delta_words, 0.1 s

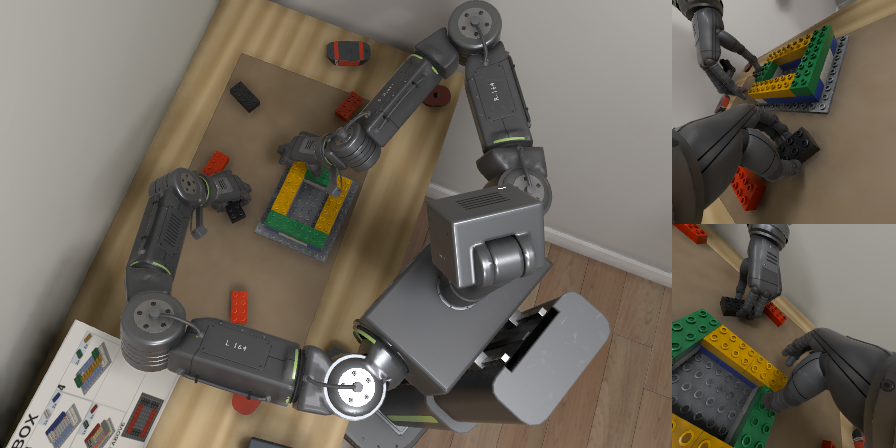R 50 1269 483, 0 100 0, -92 0 39, 53, tips 14 7 104, 16 79 107, 5 65 103, -8 34 55, -18 33 50. L -86 1318 416, 0 100 0, -88 0 -47, 27, tips 13 -18 105, 20 -58 105, 5 -57 105, -9 -36 47, -18 -35 43. Base. Camera 1346, 9 96 27, 100 -10 0

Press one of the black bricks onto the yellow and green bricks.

R right 0 open 28t499483499i503510498m500523502r500500500l500500500 L right 0 close 15t501484496i499507499m500508497r500500500l500500500 B500500500
